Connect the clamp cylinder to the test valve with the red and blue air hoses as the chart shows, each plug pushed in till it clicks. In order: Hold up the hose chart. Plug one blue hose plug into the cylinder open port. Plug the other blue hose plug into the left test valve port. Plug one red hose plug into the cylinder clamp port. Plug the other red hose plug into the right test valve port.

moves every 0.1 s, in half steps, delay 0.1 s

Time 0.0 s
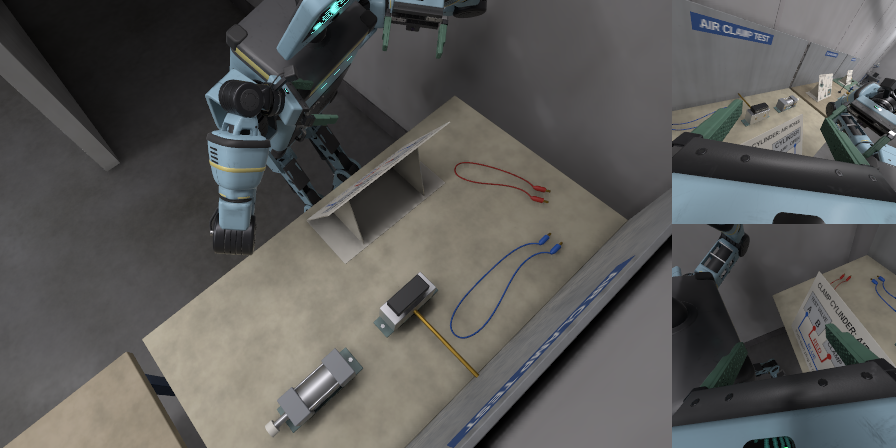C564 R478683417570557542550503413110e424709344 L529665430483521404402487515110e583702524

hold
R498492501e490490501 L498492501
R497476503499500498500e474472503 L495474504499500498500e495476504
R495458504e467454507 L494454505e490458506
R497450503499500498500e465448511 L494448502499500498500e488450510
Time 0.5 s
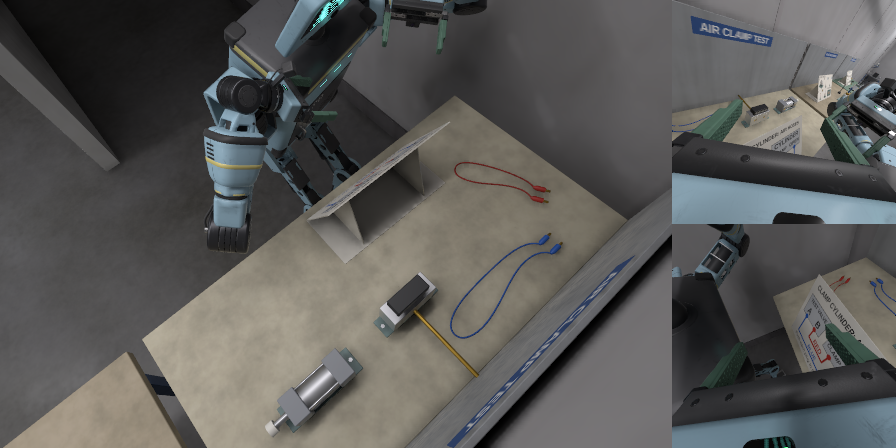C564 R477680417571557542550502413110e422706344 L529661431483521404402488515110e582699524

R500454500e466454513 L500454500e486454514
R503468497e465466514 L505470496e486468517
R505488496503500503500e472484510 L508492494503500503500
R505502496 L506506495
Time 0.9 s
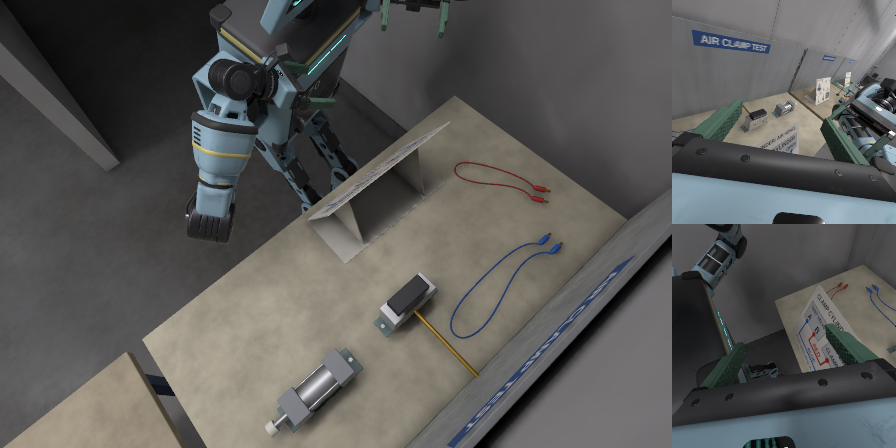C564 R477671417571557542550502413110e415696347 L529652431483520404402488515110e579690526

L506508498
hold
hold
hold
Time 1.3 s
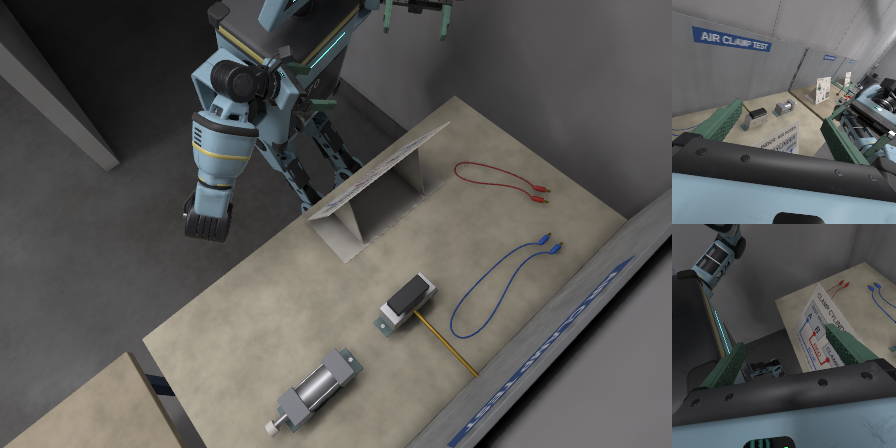C564 R478671417570557543550503413110e413696347 L530653430483521404402487515110e579690527

B501499496
B505497487
B510494475
B515491462
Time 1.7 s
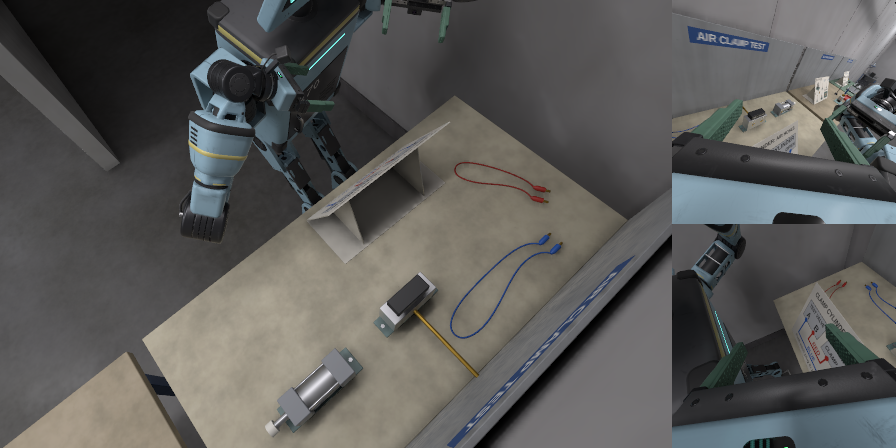C564 R476671415571557541548503412110e411696347 L528653427480521404402487517110e580690524

B518488450
B522485441
B524483434
B526482428
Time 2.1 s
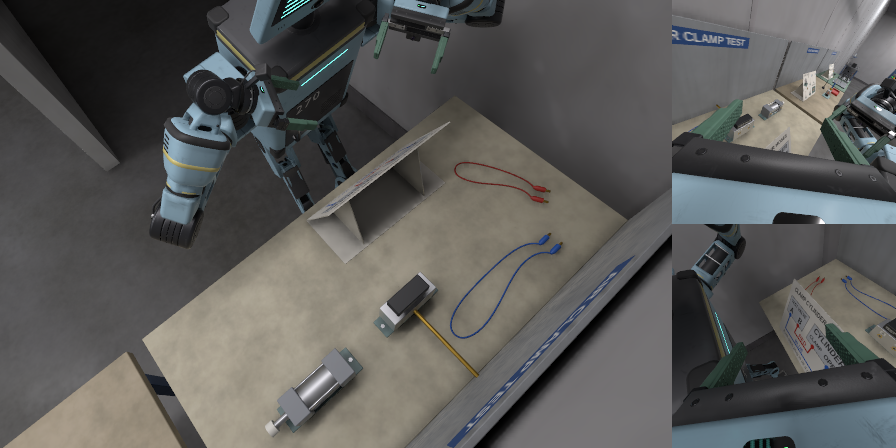C564 R468671402577557529533503406110e395696345 L521653406465521409406487532110e587690497

B527481425
B528481423
B527481426
B526482429
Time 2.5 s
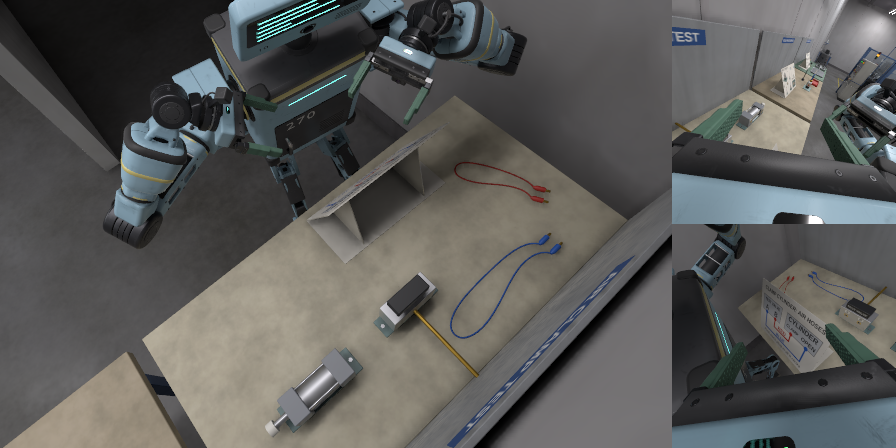C564 R452671386581557511511503401110e369696348 L505653378446521419416487553110e589690453

B523484436
B520486444
B517489453
B513492465
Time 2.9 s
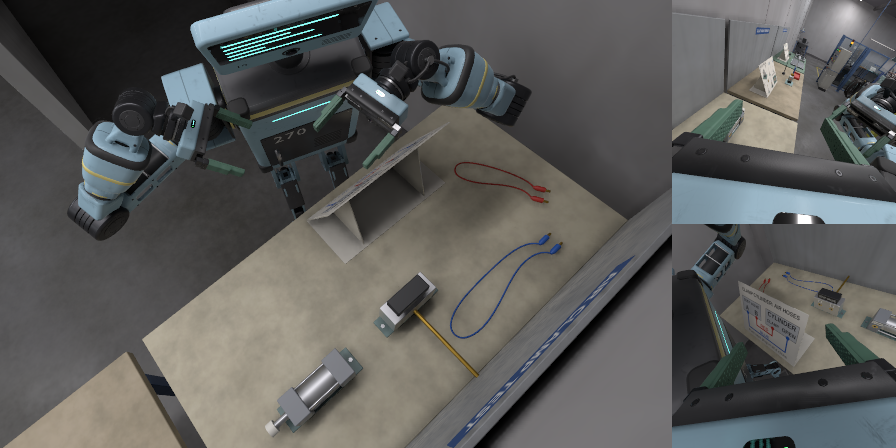C564 R437671376582557496493503400110e346696354 L487653358432521430427487567110e584690414

B508495477
B504498490
hold
hold
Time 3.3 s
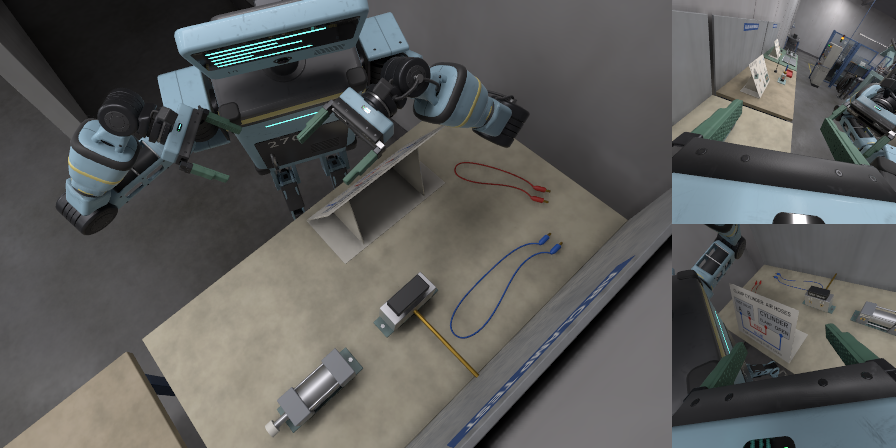C564 R432671374582557491487503401110e338696358 L481653353428521434431487571110e579690400

hold
hold
hold
hold
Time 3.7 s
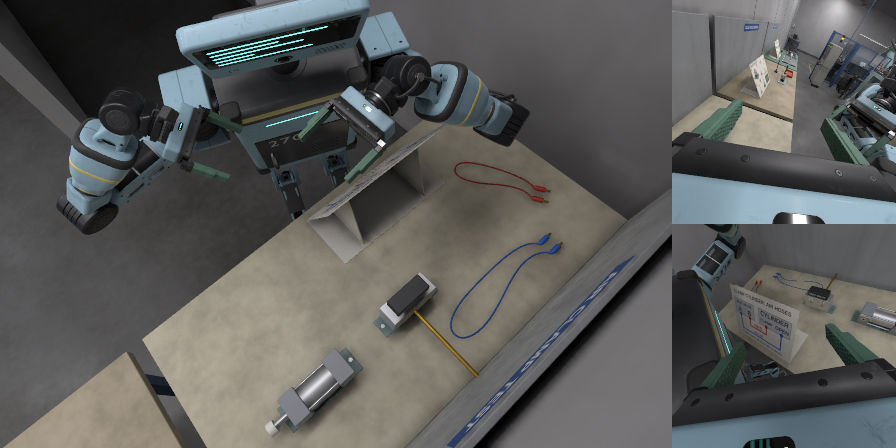C564 R432671374581557491487503401110e339696358 L482653353428521434431487571110e580690400

hold
E501500
E516494
E545484
E578473
E601465
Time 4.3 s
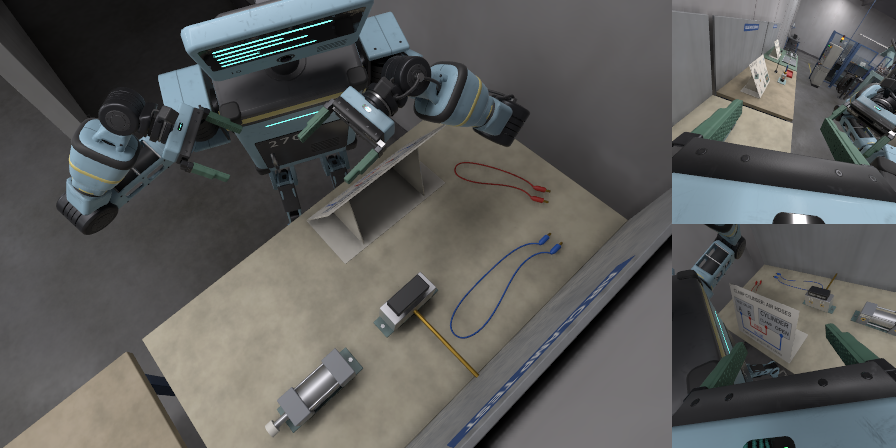C564 R432671374582557491487503401110e339696358 L482653353428521434431487571110e580690400

E605463
E589469
E556480
hold
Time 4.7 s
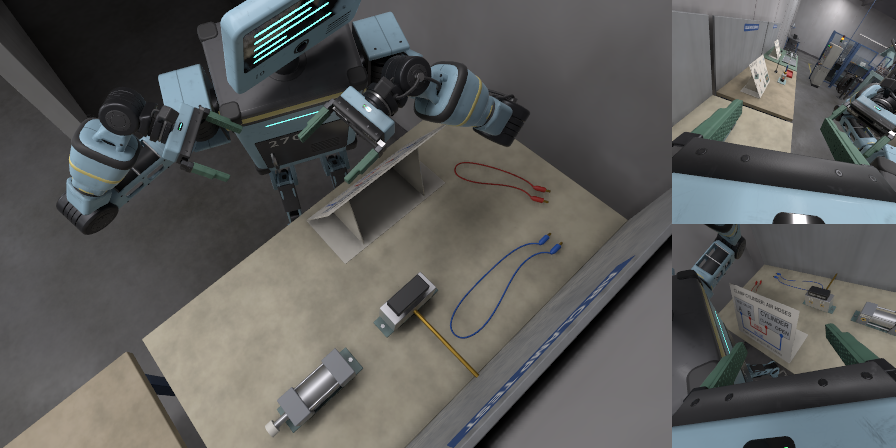C564 R432671374581557491487503401110e339696358 L482653353428521434431487571110e580690400

hold
hold
hold
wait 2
R523512503503492503460 L500476500500500500460
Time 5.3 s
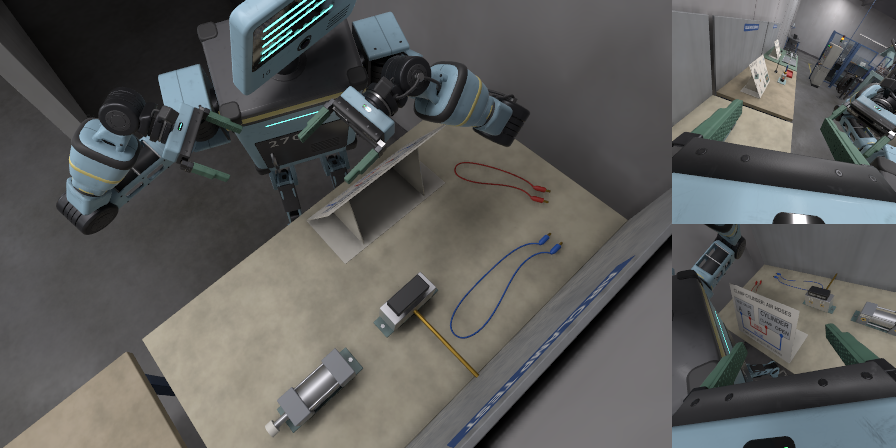C564 R432671374581557491487503401110e339696358 L482653353428521434431487571110e580690400

R547526505507484507460 L500452500500500500460
R571540507511478511460 L500436500500500500460
R585548507513474513460 L503434500500500500460
R592550509513470513465 L501444501500500500460
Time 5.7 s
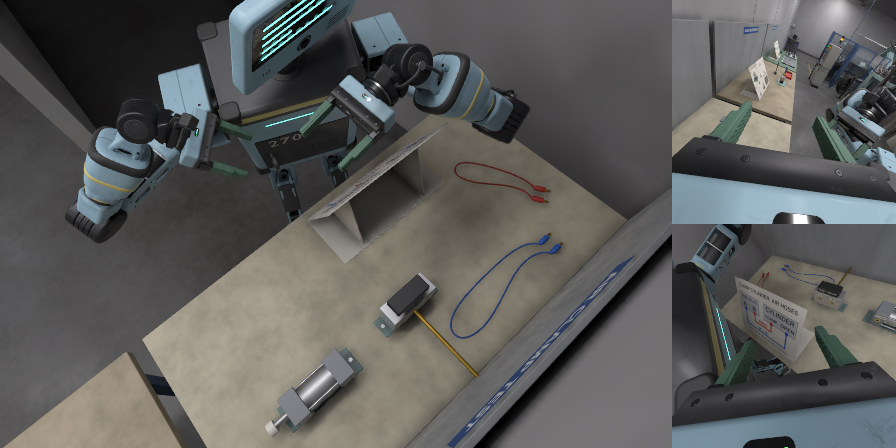C564 R441676375579562502497508400075e348697351 L481644353428521434431487571078e578684398

R592550509514470514500 L500462500500500500466
R592550509514470514500 L500480500
R589550509513470513500
R589550509513470513500
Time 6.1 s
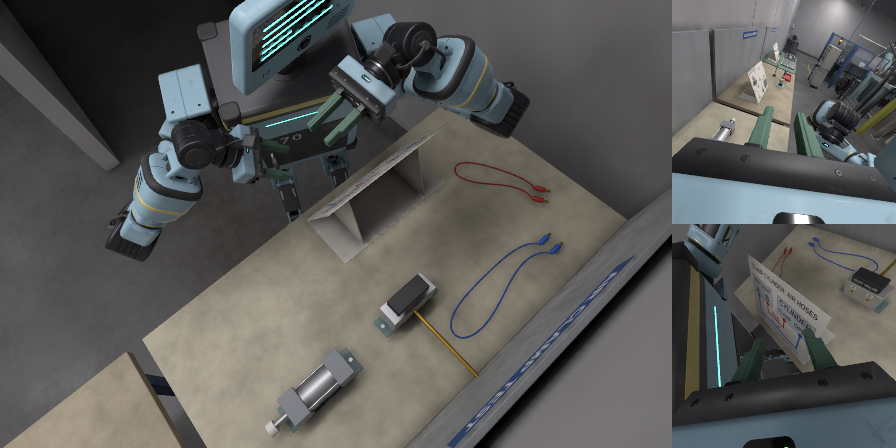C564 R461687377568568526518519403047e370702340 L482635353428521434431487571030e575678397

R589550506514470514500
R589548506514472514500
R588548507513472513500
R588548507513470513500
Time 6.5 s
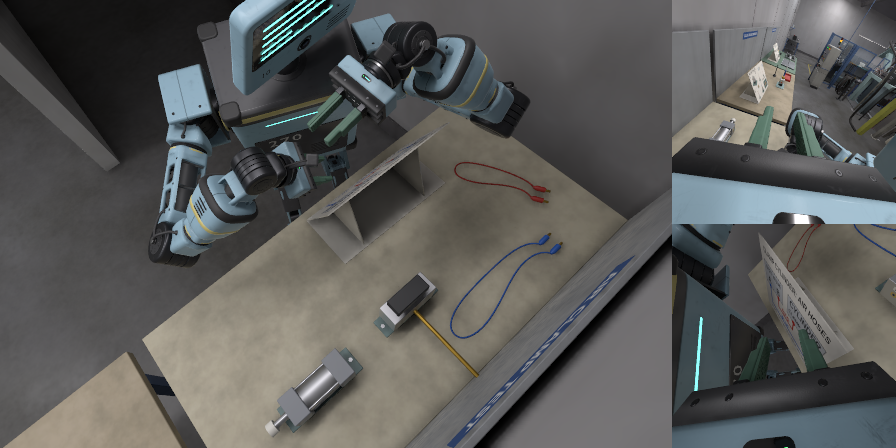C564 R480698378552571547536531412040e393707337 L482635353428521434431487571030e575678397

R586548506513470513500
R581544506513474513500
R571540504511478511500
R552528502508484509500
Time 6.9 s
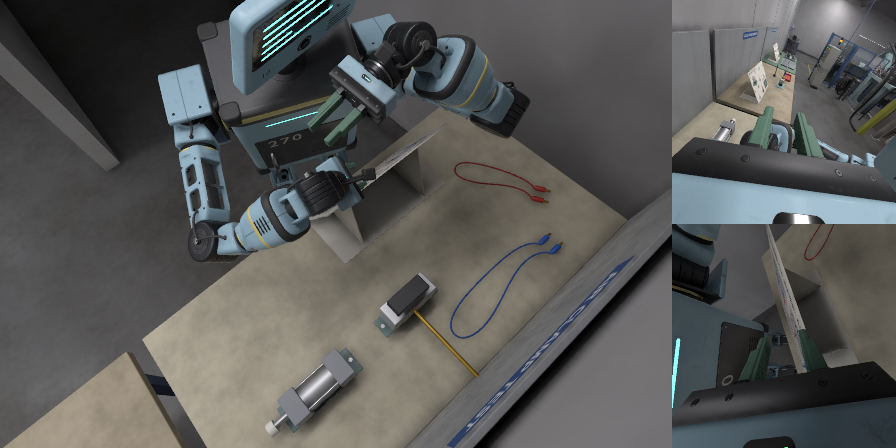C564 R499708379533570563550544425040e415710340 L482635353428521434431487571030e575678397

R534518501504488504500
R516508499501494501500
hold
hold
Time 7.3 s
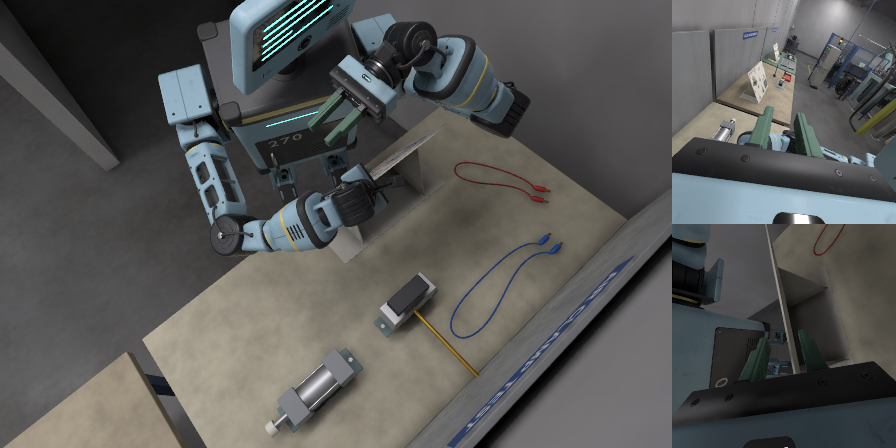C564 R507713380523569569555549433040e425710343 L482635353428521434431487571030e575678397

hold
hold
Re490480493
Re480458486
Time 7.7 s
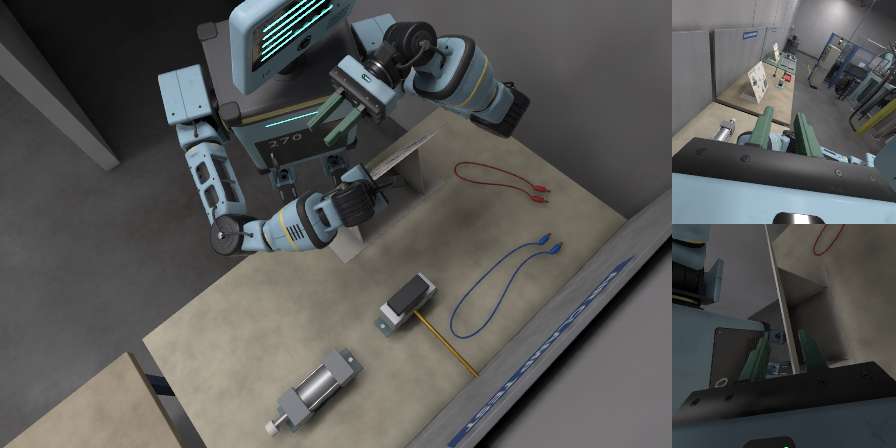C564 R507713380523569569555549432040e425710343 L482635353428521434431487571030e575678397

Re479448484
Re480448486
Re482446490
Re486450494
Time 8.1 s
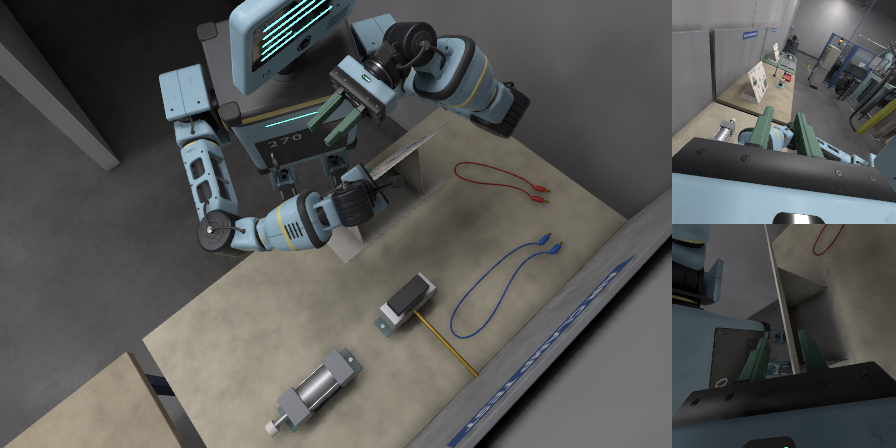C564 R507713380523569569555549432040e421700340 L482635353428521434431487571030e575678397

hold
hold
hold
hold
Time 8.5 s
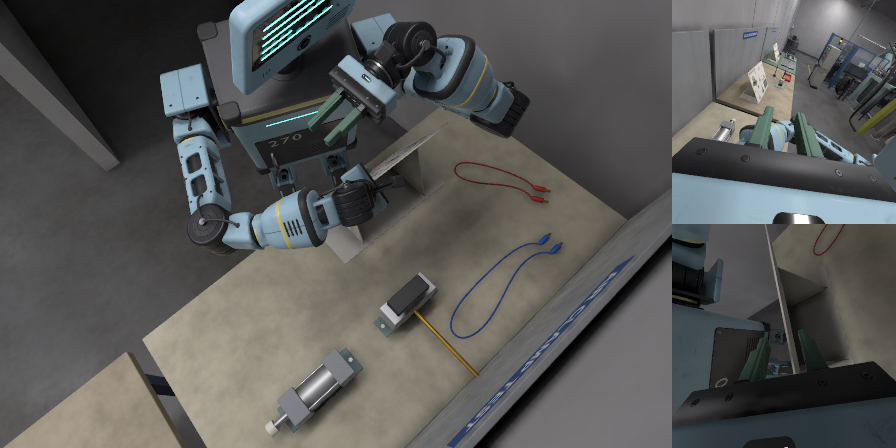C564 R507713380523569569555549432040e419694340 L482635353428521434431487571030e575678397

hold
R514500512
R529500522
R539498529
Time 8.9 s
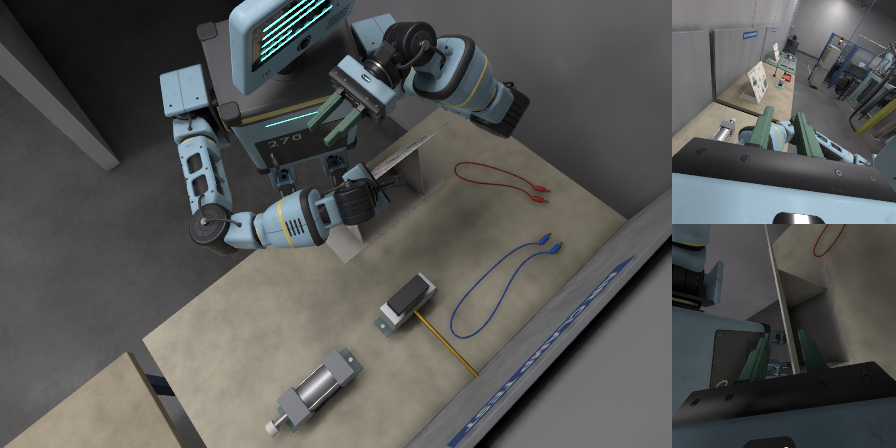C564 R509712381523569569555549432040e420694340 L481635353428521434431487571030e575678397

R539498532
R531498526
R522498517
hold
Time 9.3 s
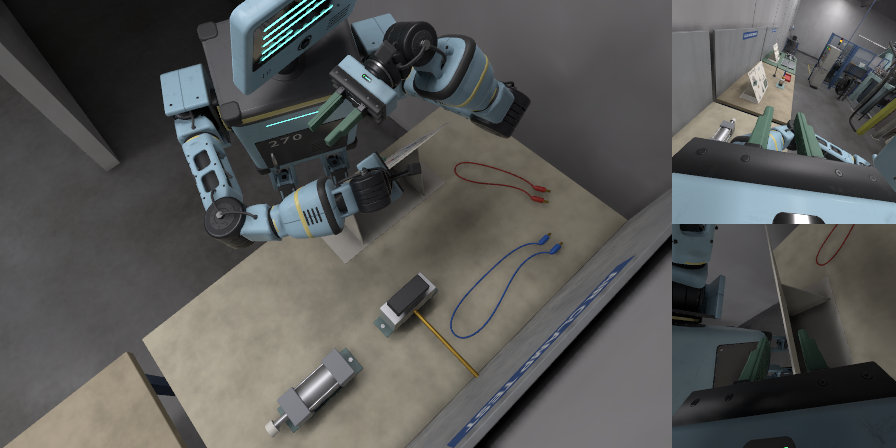C564 R516712387523569569555549432040e428693343 L482635353428521434431487571030e575678397

hold
R500500500
hold
R500502503
R507512513
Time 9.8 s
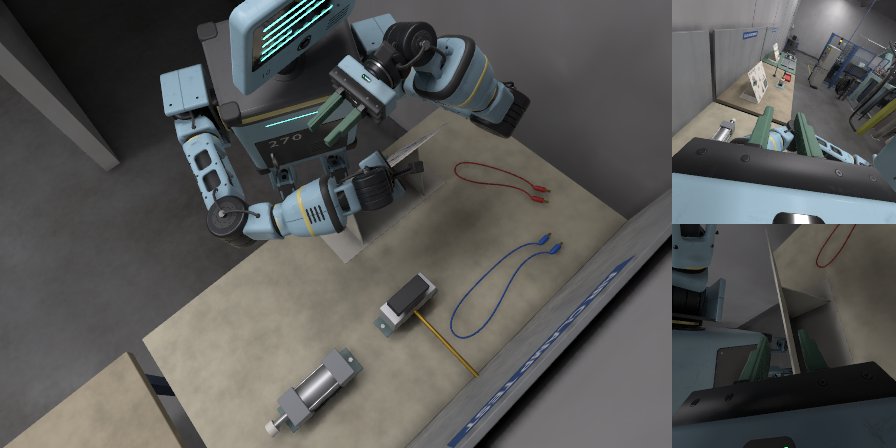C564 R517712388523569569555549432040e430693343 L482635353428521434431487571030e575678397

R512526524
R515534533
R515538536
R514538537
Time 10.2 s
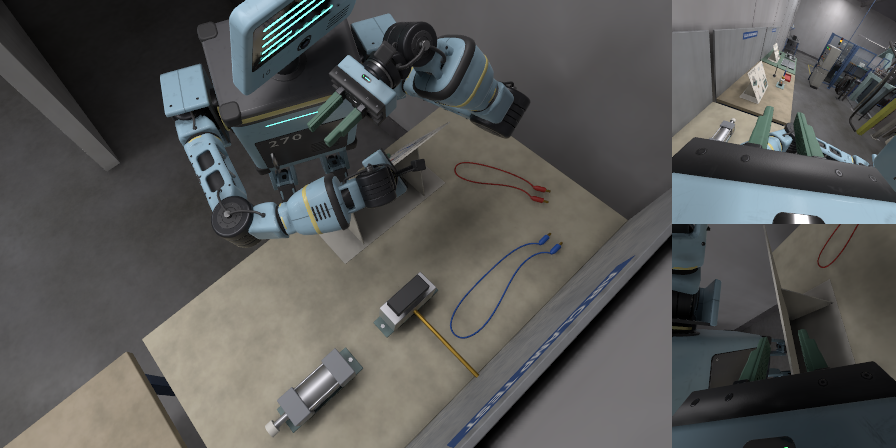C564 R519717392523569569555549432040e432695344 L482635353428521434431487571030e575678397

R511536537e513510507
R508528528
R505518520
R504510510
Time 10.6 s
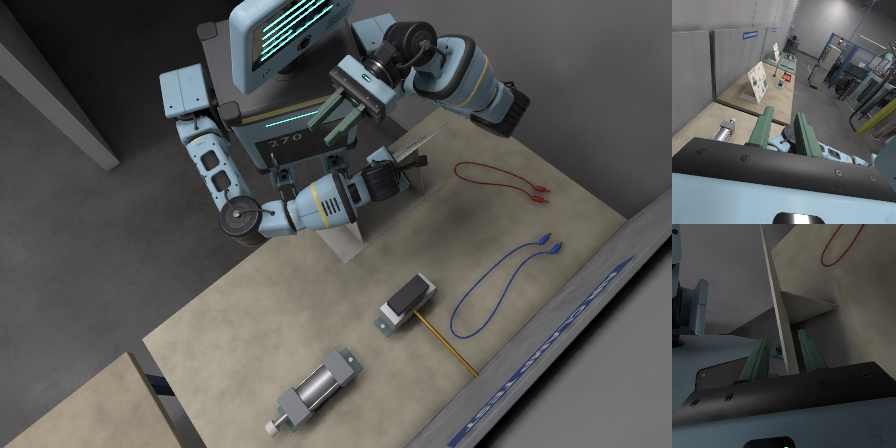C564 R522724399523569569555549432040e434698346 L482635353428521434431487571030e575678397

hold
hold
R500500500500498500460
hold
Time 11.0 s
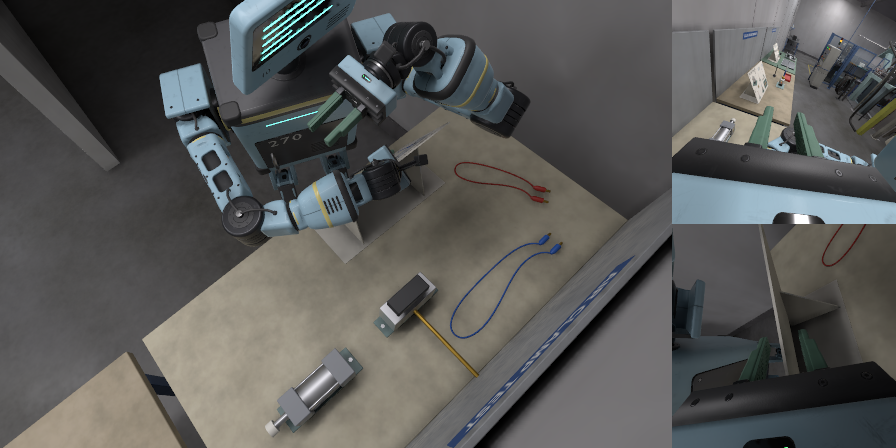C564 R522725401523569569555549432040e435698346 L482635353428521434431487571030e575678397

R500500500500500500500
hold
hold
hold
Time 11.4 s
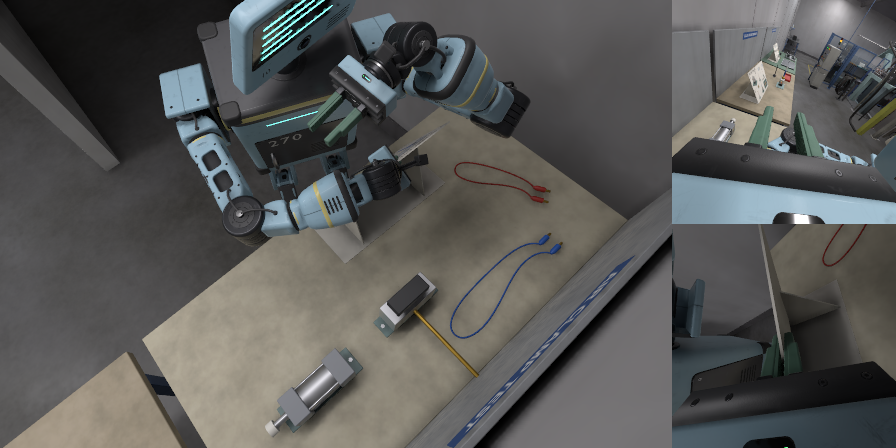C564 R522726401523569569555549433003e435699346 L482635353428521434431487571030e575678397

hold
hold
R492478497
R480460491500502500500
R462464470500508500500
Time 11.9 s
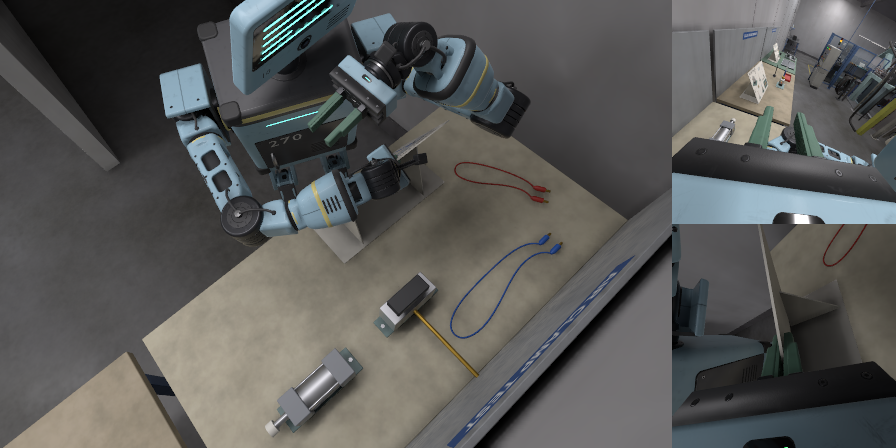C564 R521723400523569569555549432003e435698346 L482635353428521434431487571030e575678397

R444480445501512501500
R433490428501514501500
R430496425501516501500
R429500424500518500500
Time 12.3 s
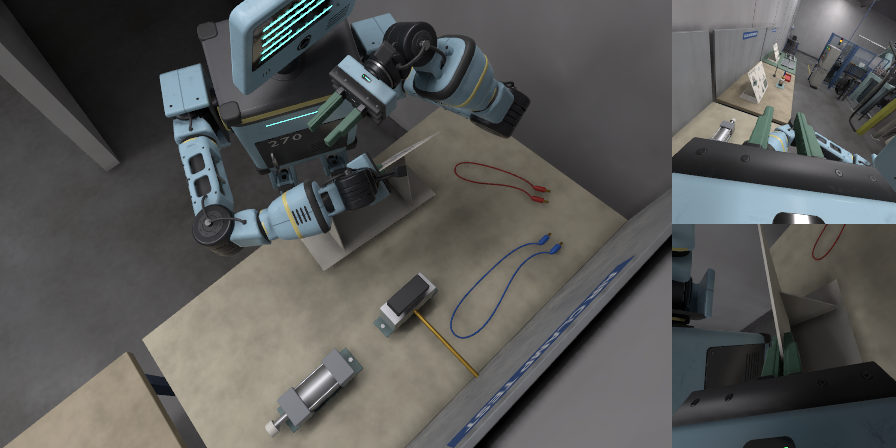C564 R509719388530569566548549427003e421696340 L482635353428521434431487571030e575678397

R429500424500518500500
R429498424501516501500
R429498424501516501500
R428500425501520501500e407498501
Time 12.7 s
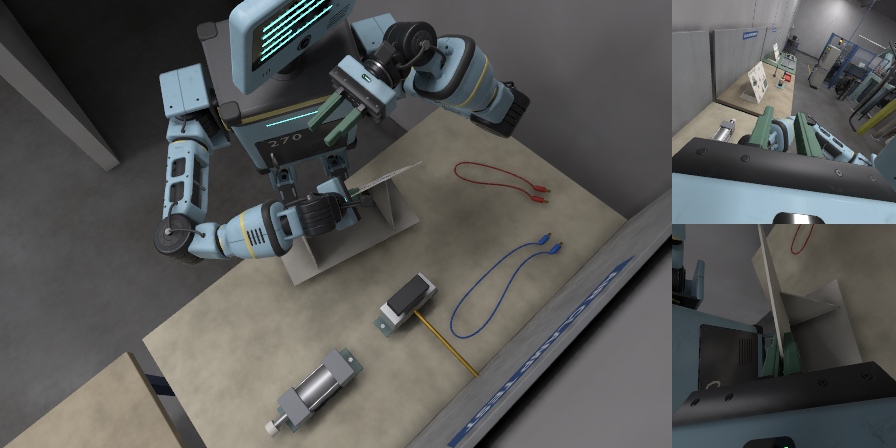C564 R494719372539569562538549422003e400697336 L482635353428521434431487571030e575678397

R425500428501522501500
R420498432501522501500
R419498434501524501500
R418500435501526501500
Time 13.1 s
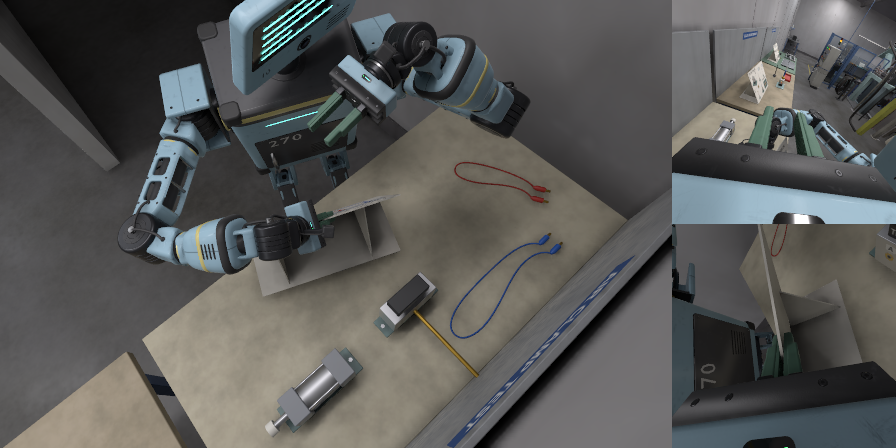C564 R477719356548568555525549416003e379698338 L482635353428521434431487571030e575678397

R418500435500526503500
R416500436499526501500
R416500436500526500500e420494538
R416500436501528501500e426492541
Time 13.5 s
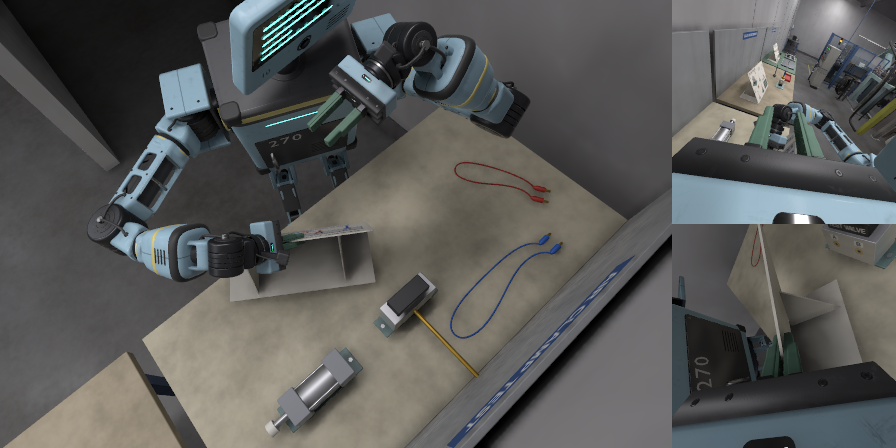C564 R459719342558569543508548413003e359698344 L482635353428521434431487571030e575678397

R418498435501528501500e434494541
R416498436501526501500e441496540
R416500436501526501500e447498540
R415500435500528500500e453496540
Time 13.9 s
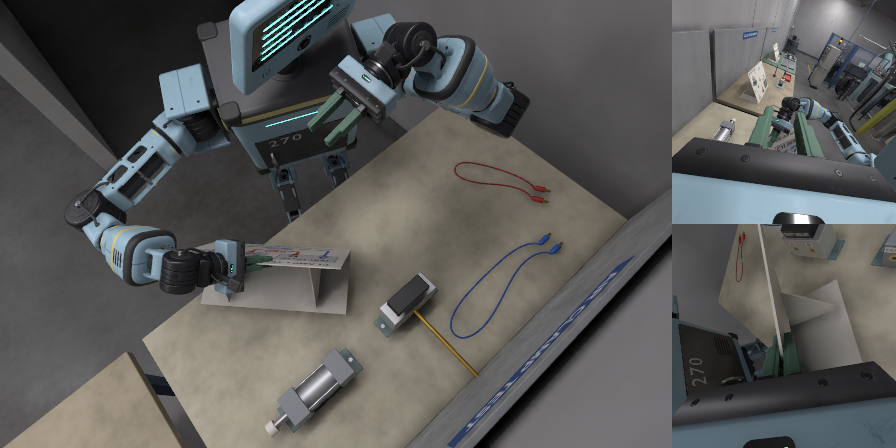C564 R441719328565569531490549413003e344697353 L482636353428521434431487571030e575678397

R416498436500528500500
R415500435501528501500
R415500435501526501500
R416500434500526500500
